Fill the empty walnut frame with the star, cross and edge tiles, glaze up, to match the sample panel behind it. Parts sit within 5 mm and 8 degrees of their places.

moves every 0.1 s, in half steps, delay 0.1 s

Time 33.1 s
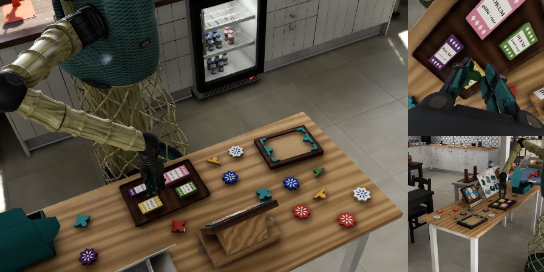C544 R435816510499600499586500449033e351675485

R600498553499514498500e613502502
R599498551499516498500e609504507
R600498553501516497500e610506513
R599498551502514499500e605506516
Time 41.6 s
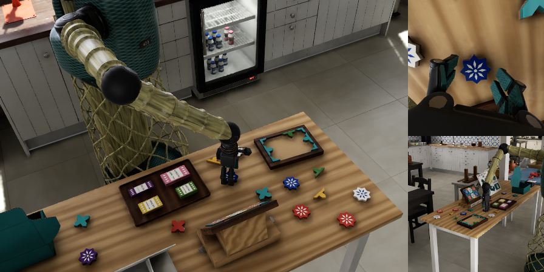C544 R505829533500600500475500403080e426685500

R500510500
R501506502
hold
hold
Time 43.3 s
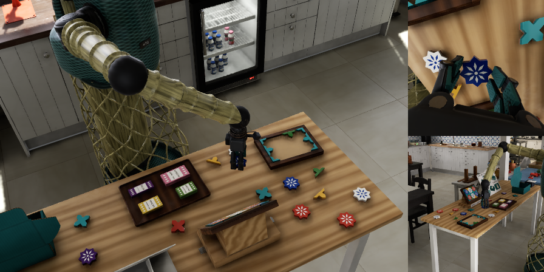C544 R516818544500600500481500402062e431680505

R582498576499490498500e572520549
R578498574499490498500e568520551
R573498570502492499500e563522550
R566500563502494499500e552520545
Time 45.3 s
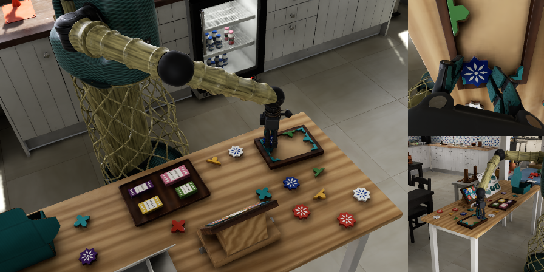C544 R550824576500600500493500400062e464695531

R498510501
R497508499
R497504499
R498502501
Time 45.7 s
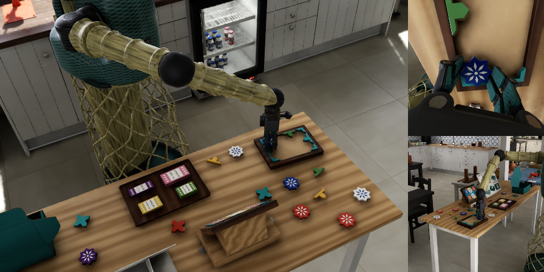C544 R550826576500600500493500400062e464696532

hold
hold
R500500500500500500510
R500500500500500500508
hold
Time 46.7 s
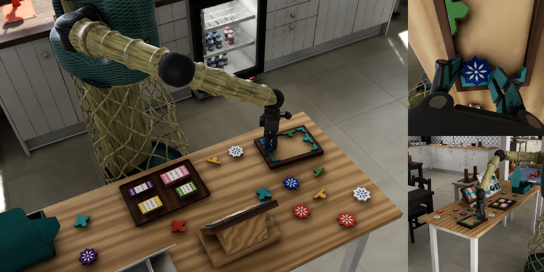C544 R550827576500600500493500400070e464696532

R458452479e462454463
R426464466e450454451
R409480458e439454444
R400494454501500502500e436464444
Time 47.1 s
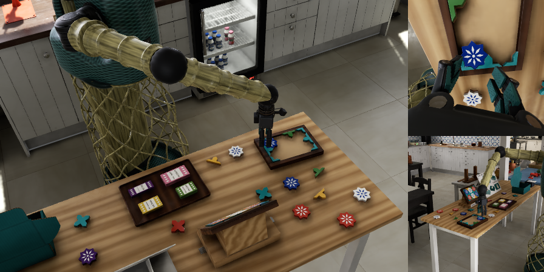C544 R542818572500600499492499400064e457687525

R400500454e435470446
R400502454e432470449
R399502453e431474451
R397504454e431478454
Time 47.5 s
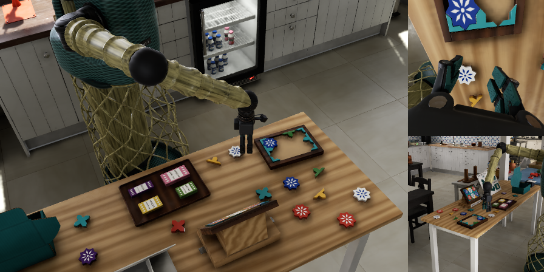C544 R521817562501600500493500400064e443680513

R400502454e426478454
R398504456501502502500e427480459
R400502454e422480459
R400502454e422484462
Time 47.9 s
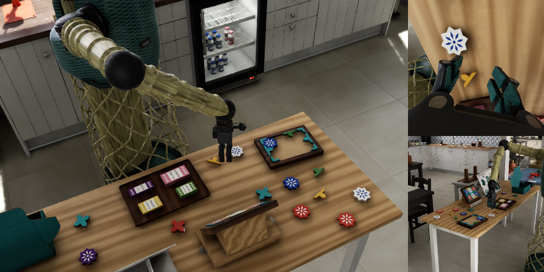C544 R499818552500600500492500400064e428675504

R399502453e418484464
R400504454e419486469
R400504454e411488469
R403502455e411490471
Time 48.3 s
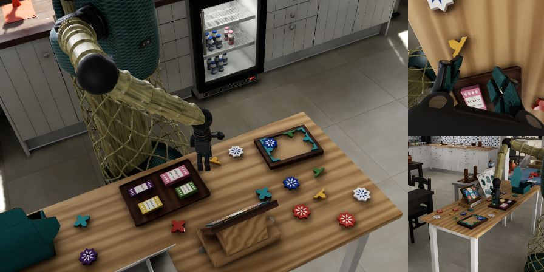C544 R477819541500600500492500400064e410671495

R400502454e406490475
R400502454e403492478
R401504456e400494481
R403502455e398494484
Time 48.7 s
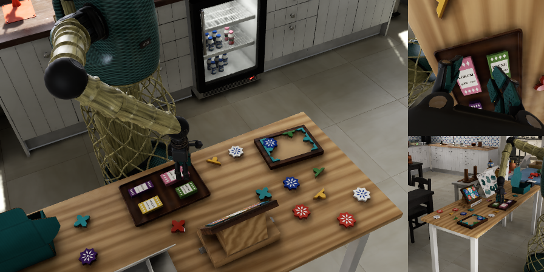C544 R456819531500600500492500400064e389669489

R401502456498502501500e396496490
R401502456e392494495
R400504454e391496500
R400504454e389498504
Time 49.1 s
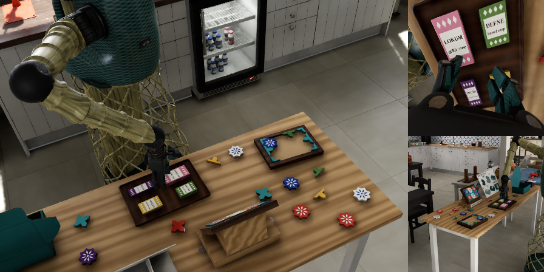C544 R434820521501600500491500400064e365669487

R403502455501500502500e388498510
R403502455e389498516
R402502453e391498522
R402502453498502501500
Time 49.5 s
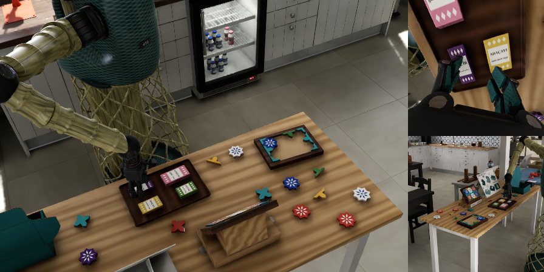C544 R413820511501600501491501400064e340669488

R402502453
R402502453
R402502453e435480532
R404502454e454472529
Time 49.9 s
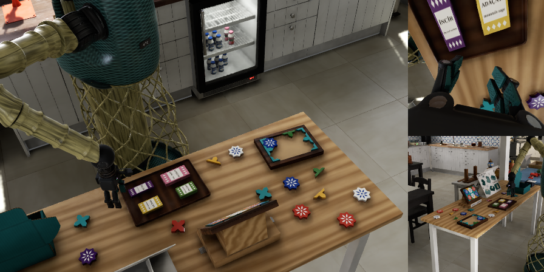C544 R391821500501600501490501400064e318667495

R411502457e473466524
R420500460e488464519
R434500466e494470513
R444500472e496478509
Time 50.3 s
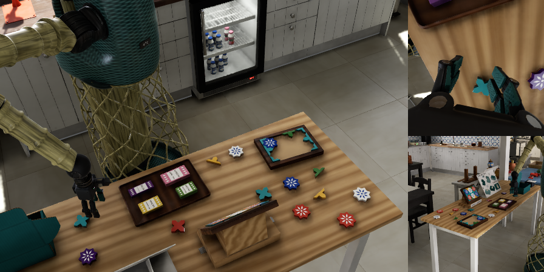C544 R372822491501600500490500400064e310661500

R457500480e502482506
R469498484e522478500
R482498490e533476496
R491498496e532482494
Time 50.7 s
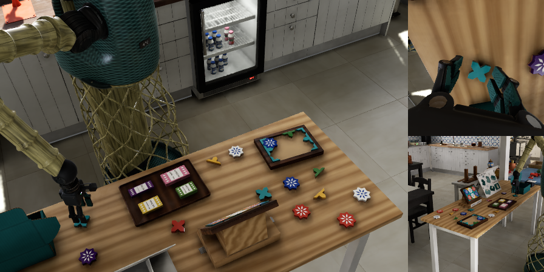C544 R362822486500600500490500400064e311656502

R497498499e518490495
Re506496498
R500498500500502500500
hold
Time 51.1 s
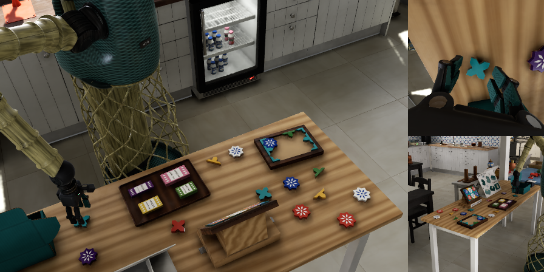C544 R361822486500600500490500400064e315654501

hold
hold
hold
hold
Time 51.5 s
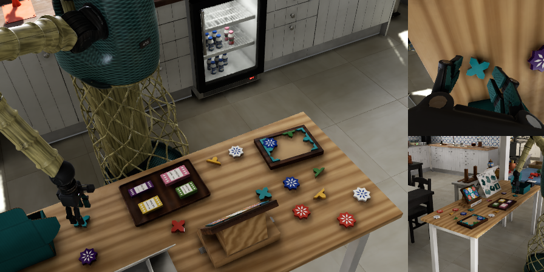C544 R361822486500600500489500401064e315654501

R501498502
hold
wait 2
R496514498
R494526494500498500500
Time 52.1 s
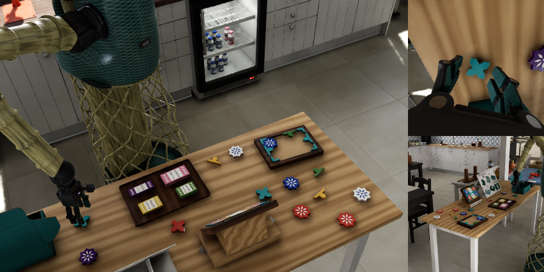C544 R361822486500600500489500401064e315653501

R494530494
R496526498
R498522501
R501514502e489520498
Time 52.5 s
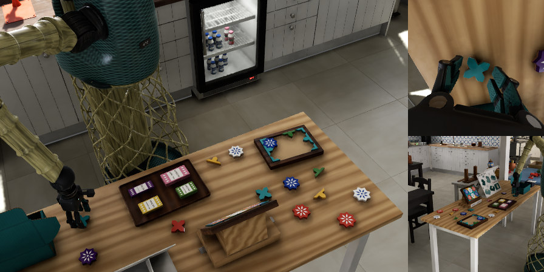C544 R360828484500600500490500400064e315659499

R501508502
R501504502
R500502500
hold
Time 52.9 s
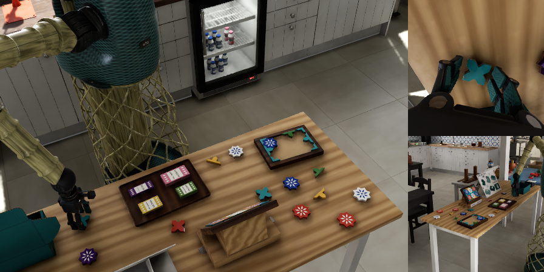C544 R360830485500600500490500400064e313662498

hold
R501498502500500500472
hold
hold
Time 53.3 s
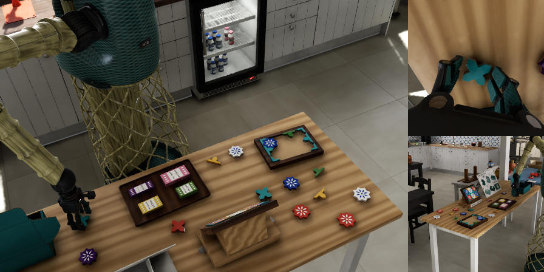C544 R360830485500600500490500400064e313662498

hold
hold
hold
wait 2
R501476502
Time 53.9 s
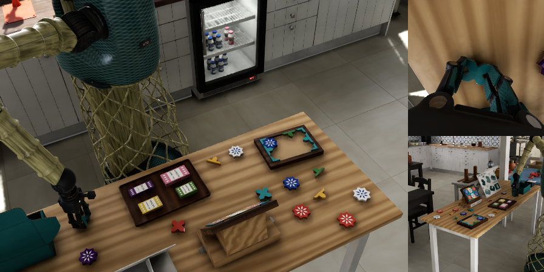C544 R360830485500600500490500400048e313662498

R508452505500502500500
R538440516e519450512
R567444531500504500500e520466506
R590462540498506501500e525492494
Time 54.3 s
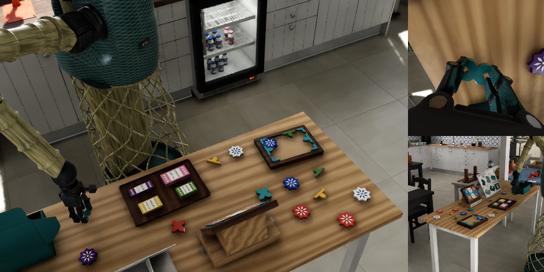C544 R365821486500600500489500401048e316654500

R599482544501506502500e527518483
R603496543e532532475
R602500542502504499500e541534472
R601500540501506497500e553530471
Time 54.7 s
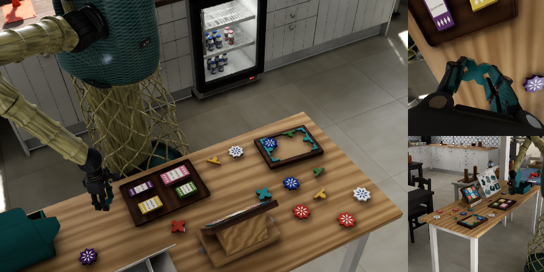C544 R386817496499600500485500401048e323656497

R602498542501506497500e566524473
R604498545499506498500e578518474
R604498545499504498500e592514477
R606496544501504497500e595510482
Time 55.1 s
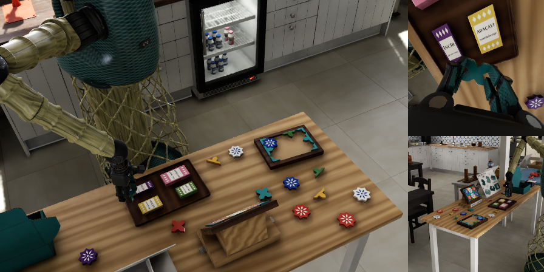C544 R408818505499600500481499402048e338661491

R604498541501506497500e600508486
R602500542502506499500e603508491
R602498542502504499500e605506497
R602498542499504498500e603506501
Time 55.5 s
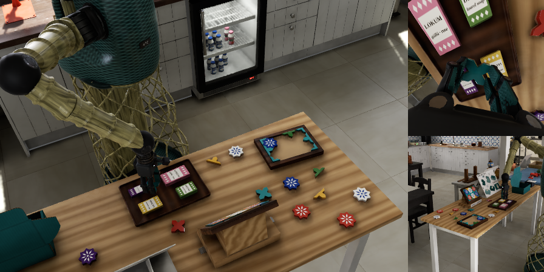C544 R430818515499600500477500403048e361662488

R604496541499506498500e603506506
R603498543e602508511
R605498542502504499500e600510515
R602500542502506499500e594512518
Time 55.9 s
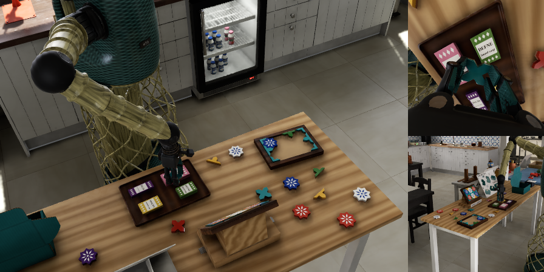C544 R452817524499600500474500404048e384664490

R604498541499506498500e594510521
R601498540499506498500e589510524
R602498542e589514529
R602500542500504500500e585520529
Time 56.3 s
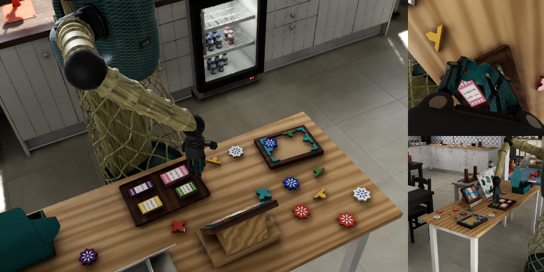C544 R475817534499600500469500405048e405666495

R604500541499506498500e581518531
R604498541501506497500e578518533
R603498543501504497500e574520534
R602498542500504500500e573524537
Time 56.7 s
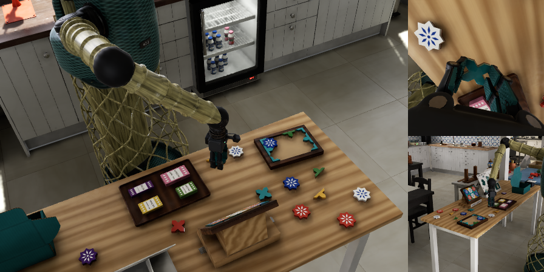C544 R497817543499600500466500406048e423670502

R602500542500506500500e573526541
R604500541499506498500e573526544
R603500543499504498500e568526544
R603498543499504498500e567532545
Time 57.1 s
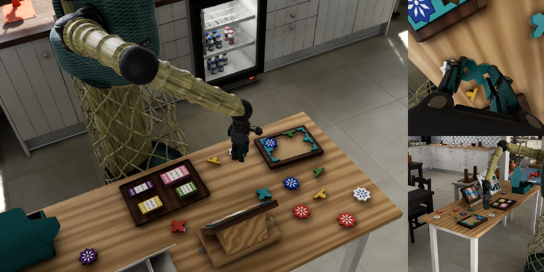C544 R519818552499600500462500407048e439676511

R601498543499506498500
R596500539501506497500
R592500536501504497500e552532545
R582500533499504498500e549534544
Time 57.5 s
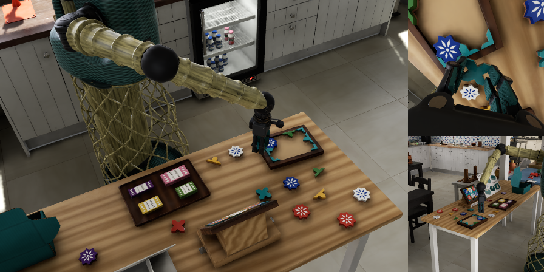C544 R540818562499600500459500409048e453683522

R573500529e543530541
R561504525499502498500
R552506522
R542510518499502498500
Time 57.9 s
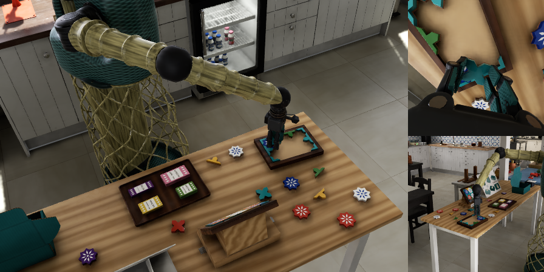C544 R555818568499600500457500410048e463690531

R534512512
R521516508500502500500
R510516505
R504512502
